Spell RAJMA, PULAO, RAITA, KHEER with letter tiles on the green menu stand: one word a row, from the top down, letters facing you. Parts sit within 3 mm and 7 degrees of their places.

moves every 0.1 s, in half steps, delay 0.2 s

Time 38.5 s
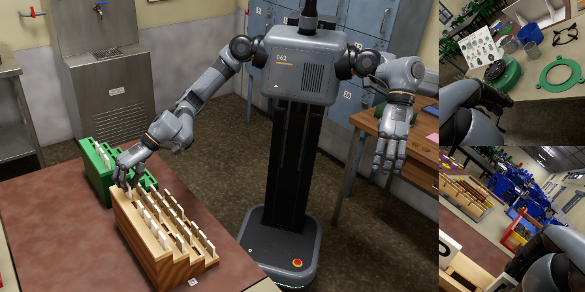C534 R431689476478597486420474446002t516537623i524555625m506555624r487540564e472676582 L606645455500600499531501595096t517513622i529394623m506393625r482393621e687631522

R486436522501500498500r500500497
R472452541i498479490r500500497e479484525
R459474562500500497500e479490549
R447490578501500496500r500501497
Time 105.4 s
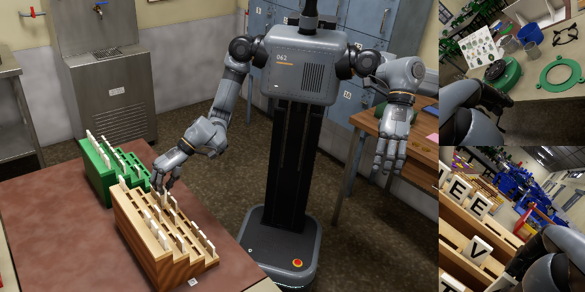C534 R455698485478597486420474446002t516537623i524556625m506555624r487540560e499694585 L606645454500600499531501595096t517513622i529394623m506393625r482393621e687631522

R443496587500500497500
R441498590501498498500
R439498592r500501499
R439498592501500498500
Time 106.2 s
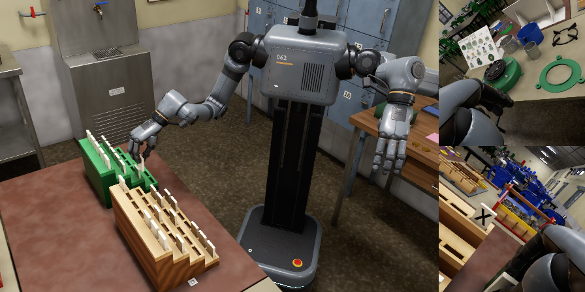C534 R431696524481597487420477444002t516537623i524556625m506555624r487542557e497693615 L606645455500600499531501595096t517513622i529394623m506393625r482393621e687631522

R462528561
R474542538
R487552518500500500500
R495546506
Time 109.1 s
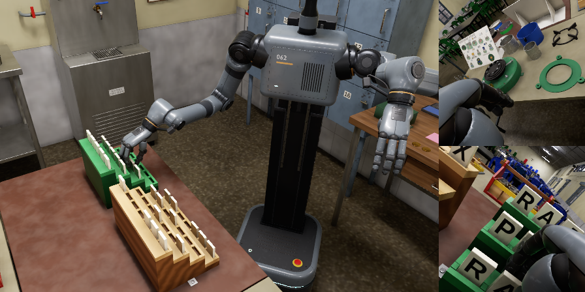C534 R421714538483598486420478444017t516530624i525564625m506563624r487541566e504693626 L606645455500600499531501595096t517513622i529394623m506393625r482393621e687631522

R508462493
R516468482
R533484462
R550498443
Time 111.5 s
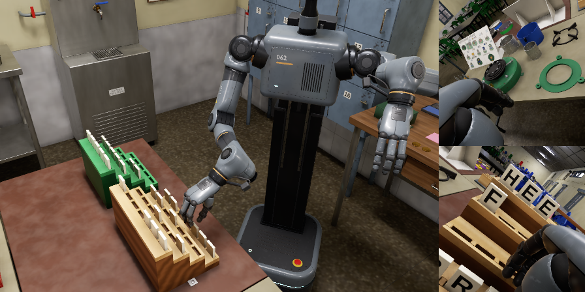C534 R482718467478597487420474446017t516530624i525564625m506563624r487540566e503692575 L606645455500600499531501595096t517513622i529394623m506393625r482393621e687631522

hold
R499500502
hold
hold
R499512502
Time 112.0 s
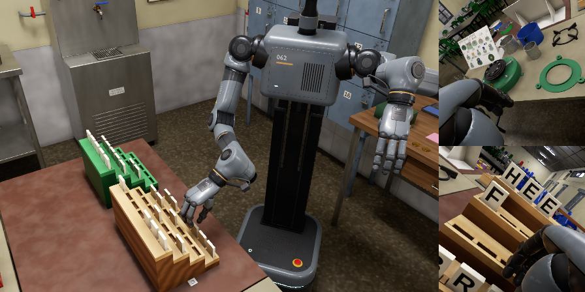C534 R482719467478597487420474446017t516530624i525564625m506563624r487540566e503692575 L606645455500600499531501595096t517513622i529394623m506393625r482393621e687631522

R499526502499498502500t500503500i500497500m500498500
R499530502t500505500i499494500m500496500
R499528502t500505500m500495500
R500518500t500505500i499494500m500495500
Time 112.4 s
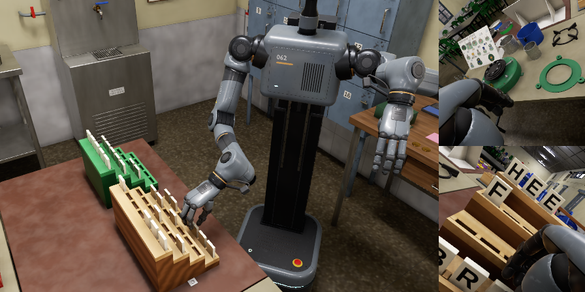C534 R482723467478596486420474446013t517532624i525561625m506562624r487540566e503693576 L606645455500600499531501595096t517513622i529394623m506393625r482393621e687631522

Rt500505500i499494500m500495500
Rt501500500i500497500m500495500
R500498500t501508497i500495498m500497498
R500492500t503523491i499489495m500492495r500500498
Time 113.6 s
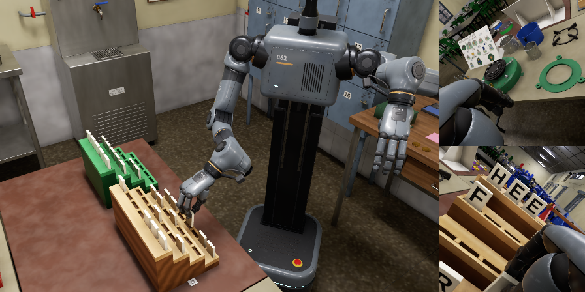C534 R474712477478597486420474446002t516538623i524556625m506556624r487540560e499693582 L606645454500600499531501595096t517513622i529394623m506393625r482393621e687631522

R434480578i498480490r500501498
R433478577501498498500
R434480576e474492573
R434480578r500501499e476488572
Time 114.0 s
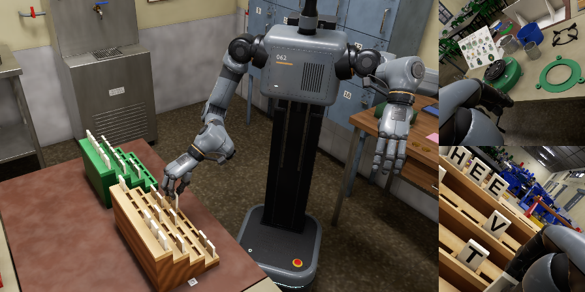C534 R461709492479597486420475445002t516537623i524555625m506556624r487541558e494694599 L606645455500600499531501595096t517513622i529394623m506393625r482393621e687631522

R433480580e482486571
R433480580501500498500e486482569
R434480578e488480566
R433480577e491478566
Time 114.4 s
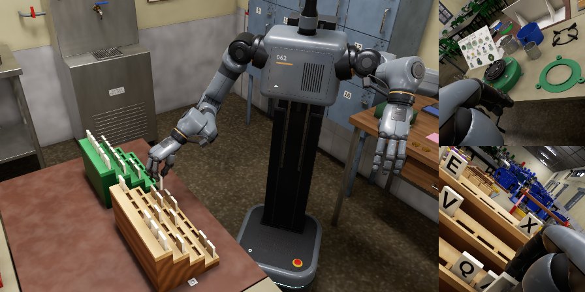C534 R445704512481597486420476444002t516537623i524555625m506556624r487542557e490690614 L606645455500600499531501595096t517513622i529394623m506393625r482393621e687631522

R433480577501500498500
R434478578
R434480578
R434482578500500500500
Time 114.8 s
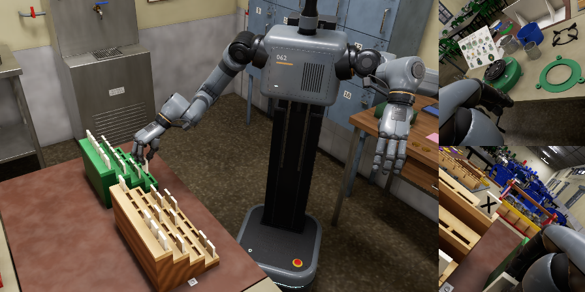C534 R431699529482597487420477444002t516537623i524555625m506556624r487542557e489685628 L606645455500600499531501595096t517513622i529394623m506393625r482393621e687631522

R436486577
R444502566500500500500
R456522552
R471542533
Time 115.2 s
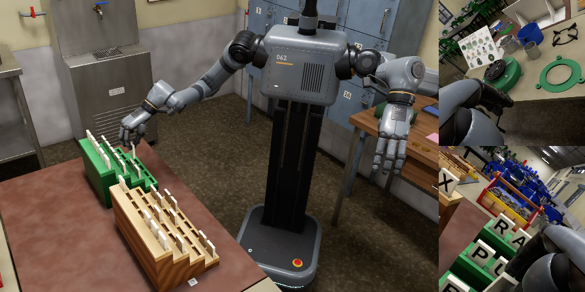C534 R419697543482597486421478443002t516537623i524555625m506556624r487542557e490680638 L606645455500600499531501595096t517513622i529394623m506393625r482393621e687631522

R485552516500500500500
R495546506e511502506
R500532500e506502502
R500516500e504502498
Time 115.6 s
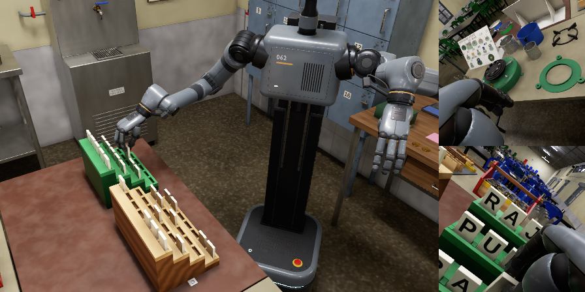C534 R415708548482598487421478443002t516537623i524555625m506556624r487542557e493680641 L606645455500600499531501595096t517513622i529394623m506393625r482393621e687631522

R500506500e501502498
hold
hold
hold
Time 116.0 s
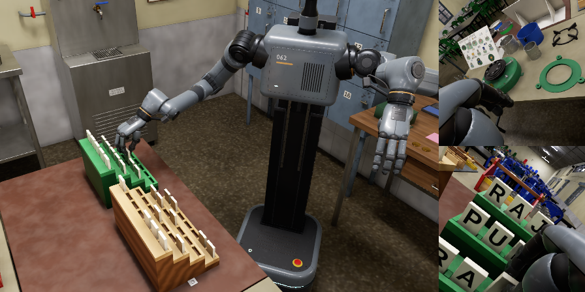C534 R415709548482598487421478443002t516537623i524555625m506556624r487542557e493681641 L606645455500600499531501595096t517513622i529394623m506393625r482393621e687631522

R500504500501504498500
R500508500501508498500
R500512500
R500514500
R500518500
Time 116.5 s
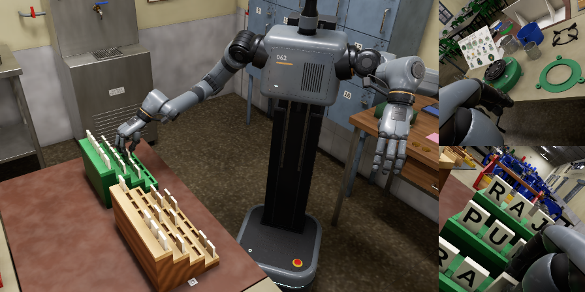C534 R415711548483598488419479446002t516537623i524555625m506556624r487542557e494682640 L606645455500600499531501595096t517513622i529394623m506393625r482393621e687631522

R502520501t505528488i499485494m500488494
R500514500t502510497i500495498m500496498
Rt500499500i500501500m500501500
Rt500499500i500501500
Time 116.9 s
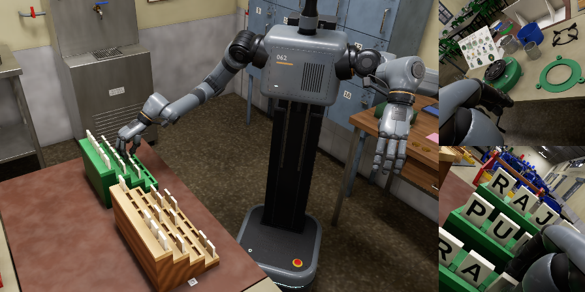C534 R415714548483598488418479446003t516537623i524556625m506556624r487542557e495683639 L606645455500600499531501595096t517513622i529394623m506393625r482393621e687631522

Rt500499500i500502500m500502500
Rt500499500i500502500m500502500
Rt500495500i501506500m500506500r500499501
Rr500499505
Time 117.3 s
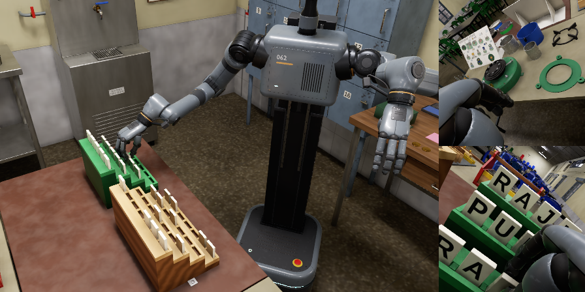C534 R415714548483598488418479446007t516535624i524558625m506558624r487542557e495683639 L606645455500600499531501595096t517513622i529394623m506393625r482393621e687631522

Rt501496500r500499505
R500500500t501499500r500499506
Rr500499505
R500498500
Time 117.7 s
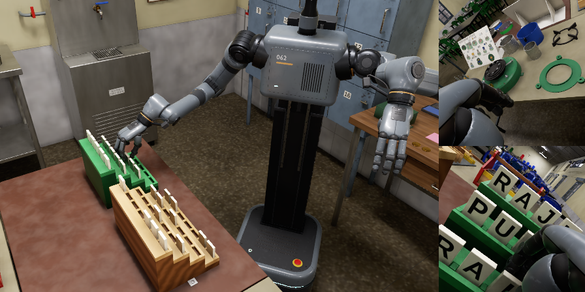C534 R415714548483598488418479446017t516530624i525563625m506564624r487541562e495683639 L606645455500600499531501595096t517513622i529394623m506393625r482393621e687631522

R500494500r500500502
R500480500
R501466498r500500501
R506462492
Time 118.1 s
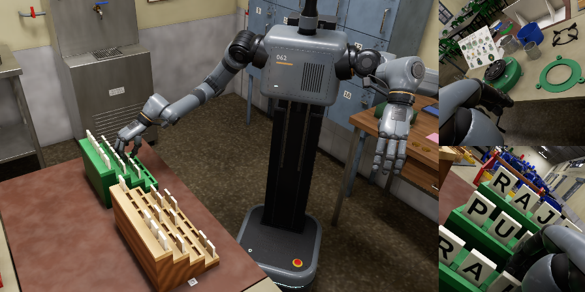C534 R415713548483598488418479446017t517530624i525563625m506564624r487540566e494683639 L606645455500600499531501595096t517513622i529394623m506393625r482393621e687631522

R513466482
R528480459
R542494437500500503500
R551500421
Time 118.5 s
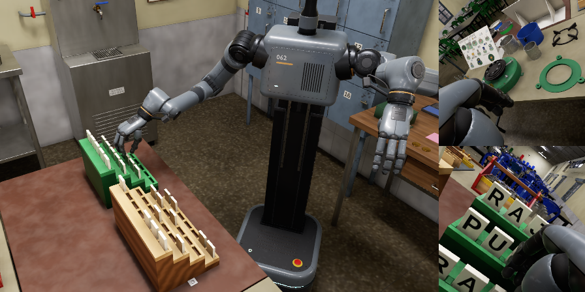C534 R418706543483598487418479446017t517530624i525563625m506564624r487540567e492683637 L606645455500600499531501595096t517513622i529394623m506393625r482393621e687631522

R557500413
R559500410
R559500410499500502500
R559502410e496516432
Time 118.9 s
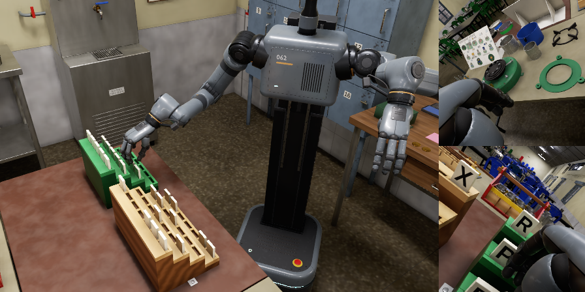C534 R429706527481597488419478446017t517530624i525563625m506564624r487540567e491689624 L606645455500600499531501595096t517513622i529394623m506393625r482393621e687631522

R559502410
R561502411499498502500
R561500411
R559500410
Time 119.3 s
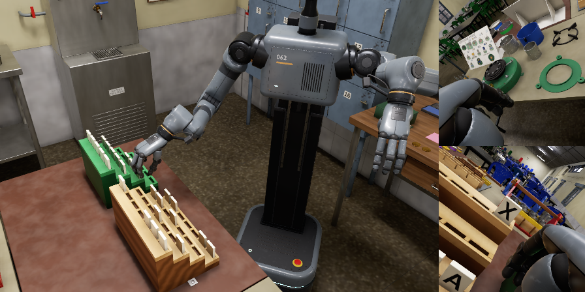C534 R443706504480597487419476446017t517530624i525563625m506564624r487540567e491692608 L606645455500600499531501595096t517513622i529394623m506393625r482393621e687631522

R559500410499500502500
R560500412
R559500414e512492424
R550502425
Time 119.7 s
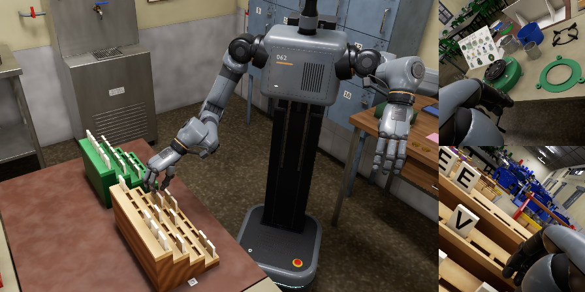C534 R454707487479597487419475447017t517530624i525563625m506564624r487540567e494693589 L606645455500600499531501595096t517513622i529394623m506393625r482393621e687631522

R538502441499498502500
R525504463
R512504484
R505506494500500500500
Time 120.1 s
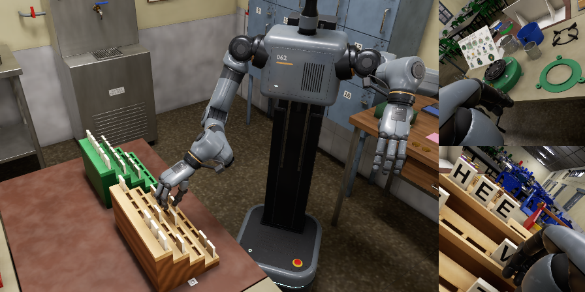C534 R465707471478597486420474446017t517530624i525563625m506564624r487540567e497691578 L606645454500600499531501595096t517513622i529394623m506393625r482393621e687631522

hold
hold
hold
R499514502
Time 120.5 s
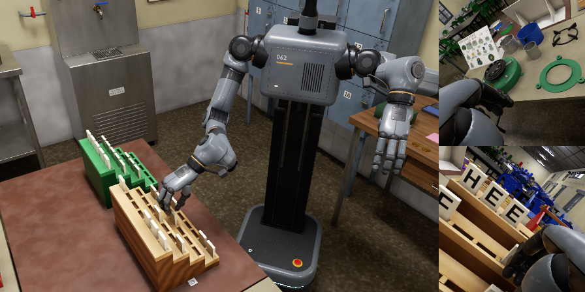C534 R465708470478597486420474446017t517530624i525563625m506564624r487540567e497691577 L606645455500600499531501595096t517513622i529394623m506393625r482393621e687631522

R499526502t500503500i500496500m500498501
R499530502t500505500i499494500m500496501
R499528502t500505500i499493499m500495500
R500518500t500505500i499493500m500494500
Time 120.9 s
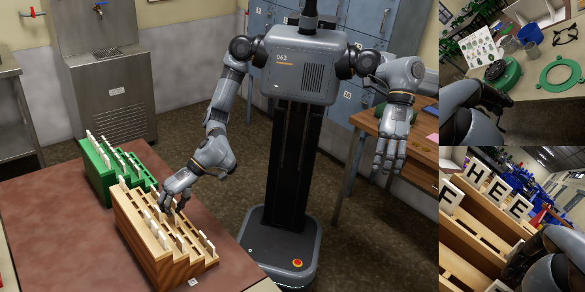C534 R465712470478597487420474446012t517532624i525560625m506562625r487540567e497691578 L606645455500600499531501595096t517513622i529394623m506393625r482393621e687631522

Rt500505500i499494500m500494500
Rt500499500i500500499m500495500
R500500500t501508498i500494498m500497498
R498492499t503523491i499488495m500491495r500500498
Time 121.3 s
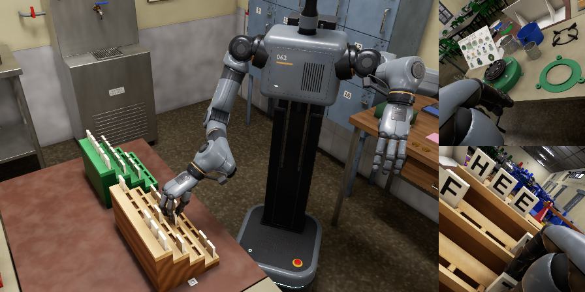C534 R465714470478597486420474446006t516534624i524556626m506556626r487540567e498692578 L606645455500600499531501595096t517513622i529394623m506393625r482393621e687631522

R497480500t505536483i498481492m500486491r500500497
R498460503t506538480i498479490m500484490
R495444506i498478490m500483490r500500497
R487442520r500500497
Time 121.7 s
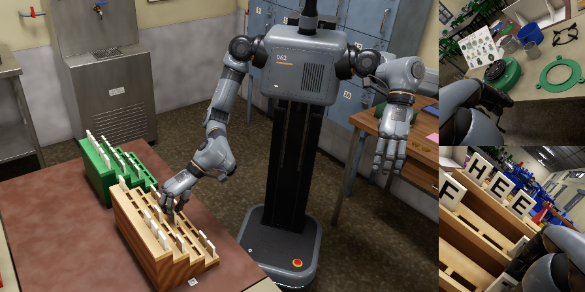C534 R465710470478597486420474446002t516537623i524555625m506555624r487540564e497691578 L606645455500600499531501595096t517513622i529394623m506393625r482393621e687631522

R474448538r500500497e479498522
R460468560500500497500r500500497
R450484575
R446494582501498498500r500501497
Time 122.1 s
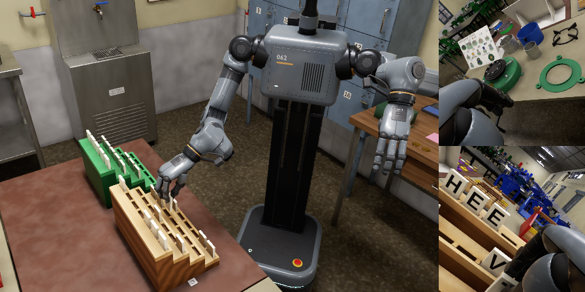C534 R458699481479597486420475446002t516537623i524555625m506555624r487540560e494691582 L606645454500600499531501595096t517513622i529394623m506393625r482393621e687631522

R445496584
R444496586
R444496586m500484491r500501499
R444496586501500498500e490492574
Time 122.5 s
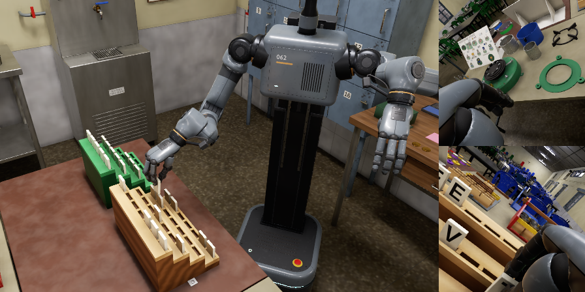C534 R446698499480597486420475445002t516537623i524555625m506555624r487541558e491692599 L606645455500600499531501595096t517513622i529394623m506393625r482393621e687631522

R444496586e490488574
R442496584
R444496583
R444496586501500498500
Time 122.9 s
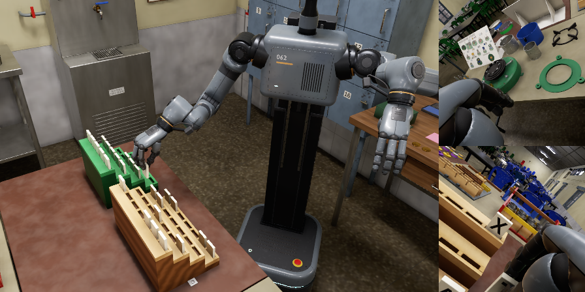C534 R436697516480597486420476445002t516537623i524555625m506555624r487542557e490690615 L606645455500600499531501595096t517513622i529394623m506393625r482393621e687631522

R444496586
R444496586
R444496586500498500500
R445498584
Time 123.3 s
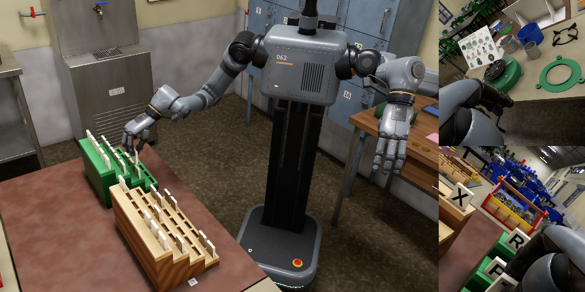C534 R423697535481597487420477444002t516537623i524555625m506555624r487542557e492687629 L606645455500600499531501595096t517513622i529394623m506393625r482393621e687631522

R445502584501500498500
R452512571
R463526557
R475542537
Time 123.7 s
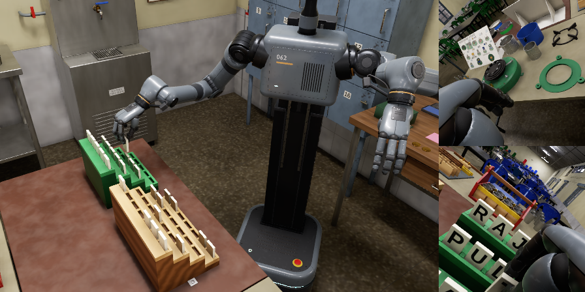C534 R412697552483598487420478443002t516537623i524555625m506555624r487542557e493682639 L606645455500600499531501595096t517513622i529394623m506393625r482393621e687631522

R489552519
R496546505
R500534500
R500516500
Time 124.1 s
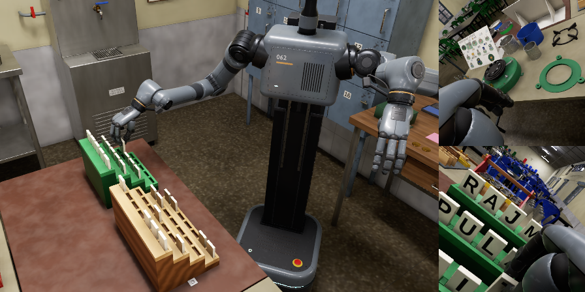C534 R409708557483598487420478444002t516537623i524555625m506555624r487542557e497683641 L606645455500600499531501595096t517513622i529394623m506393625r482393621e687631522

R500506500
hold
hold
hold
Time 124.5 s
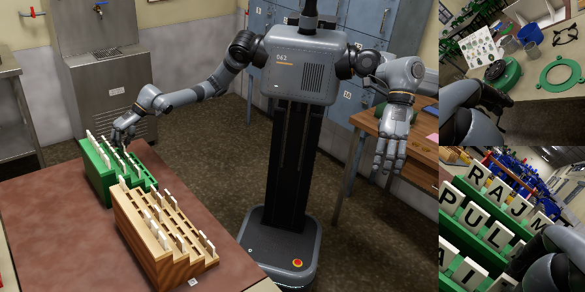C534 R409709558482598487420478444002t516537623i524555625m506555624r487542557e498683640 L606645455500600499531501595096t517513622i529394623m506393625r482393621e687631522

R499502502497502498500
R497508500494506495500
R497512500
R500514500
R500516500498500499500
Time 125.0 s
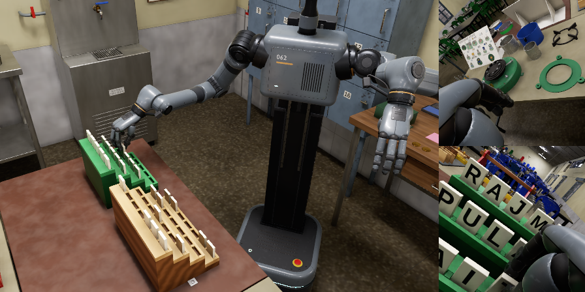C534 R408711557484598484418478446002t516537623i524555625m506555624r487542557e499684639 L606645455500600499531501595096t517513622i529394623m506393625r482393621e687631522

R500518500t506529487i499483493m500488494r500501499
R500512500500500500500t502510497i500494498m500496498r500501500
R500506500t500499500i500501500m500501500r500499500
Ri500501500m500501500r500499501
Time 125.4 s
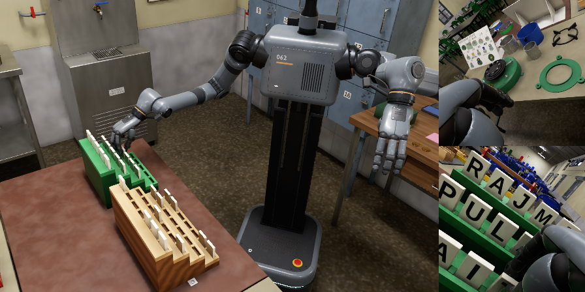C534 R408714557484597484418478447003t516536624i524555625m506556624r486543557e500685639 L606645455500600499531501595096t517513622i529394623m506393625r482393621e687631522

Rt500499500i500502500m500502500
Rt500499500i500502500m500502500
Rt500495500i501507500m500506500r500500501
Rt500494499i501507499m500506500r500499505
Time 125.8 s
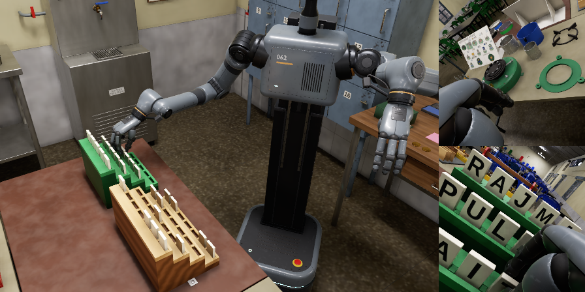C534 R408714557485598484418478447008t516534624i524558626m506559624r487542558e500685639 L606645455500600499531501595096t517513622i529394623m506393625r482393621e687631522

Rt501496500i500505499m500504500r500499505
Rt501499500i500501499m500501500r500499506
Rr500500505
R500498500
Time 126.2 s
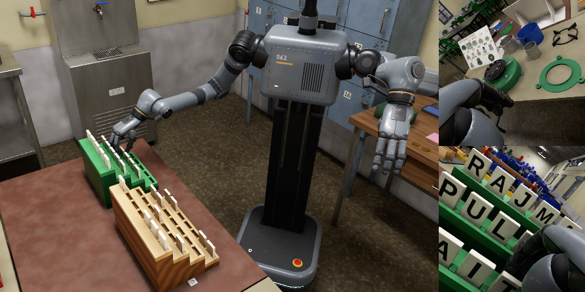C534 R408714557485598484418478447018t517529624i525564625m506564624r487540563e500685639 L606645455500600499531501595096t517513622i529394623m506393625r482393621e687631522

R500494500r500500502
R500480500
R500466500
R506460492
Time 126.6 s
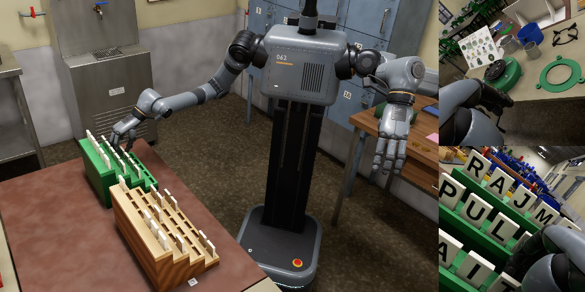C534 R408713557485598484418478447017t517530624i525564624m506563624r487540567e499685639 L606645455500600499531501595096t517513622i529394623m506393625r482393621e687631522

R514466481
R528480459500500503500e494506485
R542494437
R552500419502500501500
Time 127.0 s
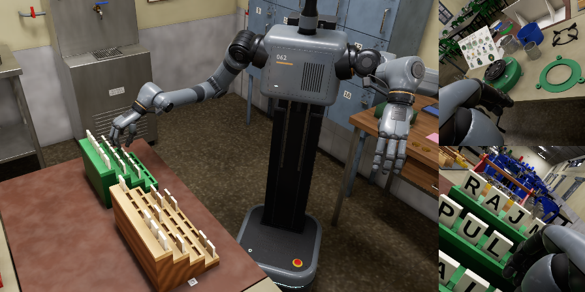C534 R413706551483597484418477447017t517530624i525564624m506563624r487540567e497685638 L606645455500600499531501595096t517513622i529394623m506393625r482393621e687631522

R558502411502500501500
R561502408500500503500
R562502409500500503500
R562500409500500503500
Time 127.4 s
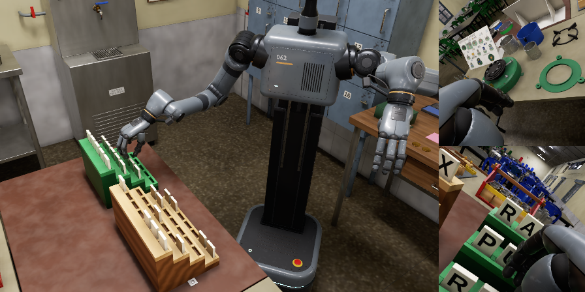C534 R424706534482597485419477447017t517530624i525564624m506563624r487540567e498690627 L606645455500600499531501595096t517513622i529394623m506393625r482393621e687631522

R561500408502498504500
R559502410
R559502414500500503500
R552502424e503506442
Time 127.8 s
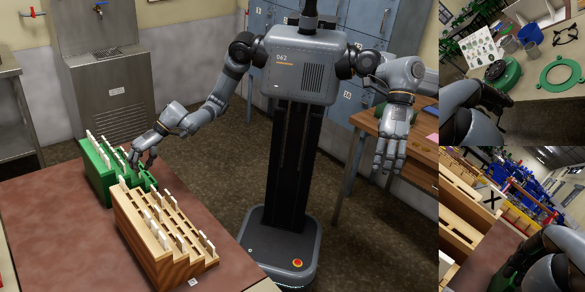C534 R437706514480597486419475446017t517530624i525564624m506563624r487540567e499695612 L606645455500600499531501595096t517513622i529394623m506393625r482393621e687631522

R541502438e499502454
R526504462500500500500
R513506482
R504506495
